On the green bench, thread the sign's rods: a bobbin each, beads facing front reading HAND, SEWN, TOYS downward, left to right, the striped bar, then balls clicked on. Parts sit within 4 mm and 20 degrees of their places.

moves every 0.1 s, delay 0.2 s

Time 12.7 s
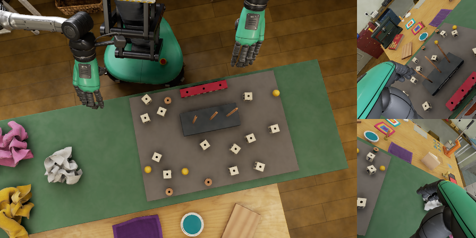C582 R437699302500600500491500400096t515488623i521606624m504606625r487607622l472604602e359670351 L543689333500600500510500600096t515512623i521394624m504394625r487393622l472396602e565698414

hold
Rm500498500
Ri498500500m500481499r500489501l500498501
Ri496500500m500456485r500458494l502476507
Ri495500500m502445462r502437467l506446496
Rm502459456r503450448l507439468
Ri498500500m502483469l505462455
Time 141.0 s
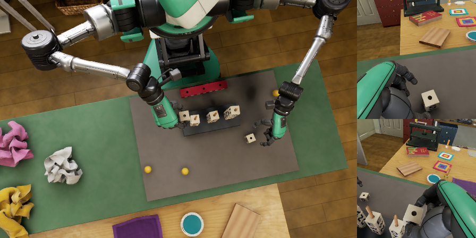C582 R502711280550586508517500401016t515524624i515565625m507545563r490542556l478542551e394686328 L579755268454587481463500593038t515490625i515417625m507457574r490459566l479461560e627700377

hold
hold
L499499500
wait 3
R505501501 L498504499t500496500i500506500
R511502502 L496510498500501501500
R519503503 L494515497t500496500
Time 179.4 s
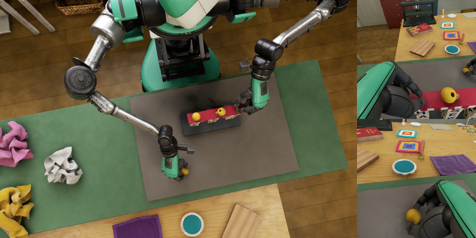C582 R504766232547587484468500405012t515527624i515566625m507544564r490541557l479541552e419698305 L550718289455587478456500590000t515464625i516445626m506456574r490460566l478461560e625690378

L500493500t500511500i500491500
Rr500502499 L499490500
L499488500499503502500
L499489499498508504500
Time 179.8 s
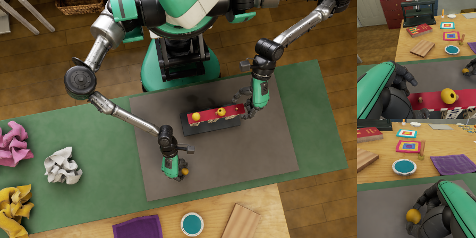C582 R504766232547587484468500405013t515527624i515566625m507545563r490541556l478542551e419698305 L550718289455587478456500590030t515483624i514420624m506456574r490460566l478461560e625689378

L499492499497512507500
L498495498497515509500
L497497497497517510500
L496498496498517510500
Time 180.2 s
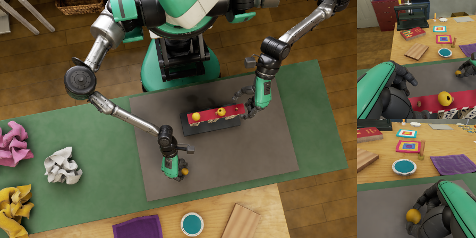C582 R504766232547587484468500405013t515527624i515566625m507545563r490543556l478542551e419698305 L549713288449584480464500593033t515486625i515420625m506456574r490460566l478461560e626691380

L496499495498517511500
L496499495499517511500
L497500495499517511500
L496499495499517511500
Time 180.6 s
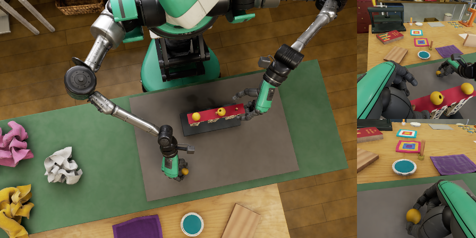C582 R504766232547587484468500405013t515527624i515566625m507545563r490543556l478542551e419698305 L547712287435575492487500599033t515486625i515420625m506456574r490460566l478461560e627696382

L496500495500517511500
L495500495501517510500
L495500495502517510500
L495500496502516510500e495502480
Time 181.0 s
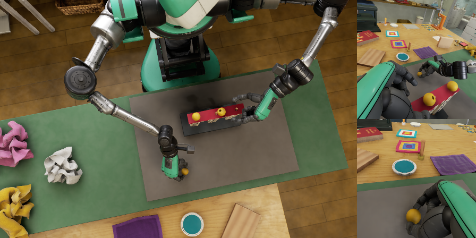C582 R504766232547587484468500405013t515527624i515566625m507545563r490543556l478542551e419698305 L545711286424564508511500599033t515486625i515420625m506456574r490460566l478461560e627699378

L495500496503515509500e494501480
L495499496502513507500e494503481
L494499496502510506500e494505482
L494499497502507504500e495505486
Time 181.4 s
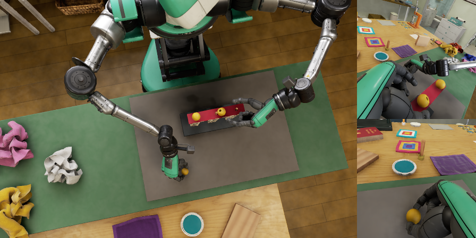C582 R504766232547587484468500405013t515527624i515566625m507545563r490543556l478542551e419698305 L543711285420554526531500595033t515486625i515420625m506456574r490460566l478461560e625700370

L495499498501504502500e497506491
Le499505496
hold
hold
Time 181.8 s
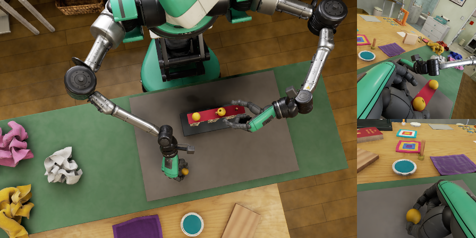C582 R504766232547587484468500405013t515527624i515566625m507545563r490543556l478542551e419698305 L541711283421547538543500590033t515486625i515420625m506456574r490460566l478461560e623702364

L500500501t500498500
L498504501t500495500i500505500
L496508502501500500500
L494512502t500498500i500501500e501508501
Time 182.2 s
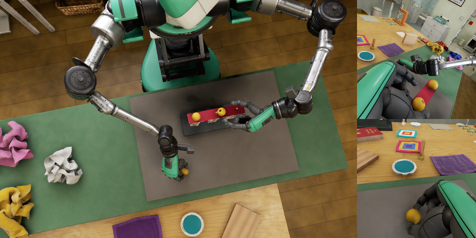C582 R504766232547587484468500405013t515527624i515566625m507545563r490543556l478542551e419698305 L541711284421547538543500590032t515485625i515420625m506456574r490460566l478461560e623703364

L494514503t501494499i501505500m500500499r500500499l501500499e501510501
L494514503t500499500i500502500m501500500r501500500e501510501
L494513503t500497500i500504500r500500499e501508501
L495509502t500502500i500499500m500500501r500500501e501507501
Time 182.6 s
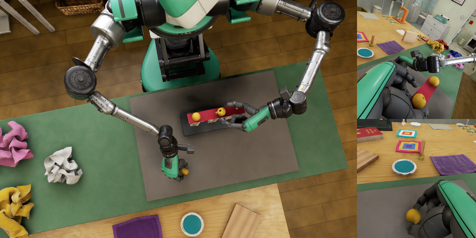C582 R504766232547587484468500405013t515527624i515566625m507545563r490543556l478542551e419698305 L539715284421547538543500590026t515481624i515424625m506456574r490460566l479461560e623705364

L497505501e500506499
hold
Lt500501500
hold
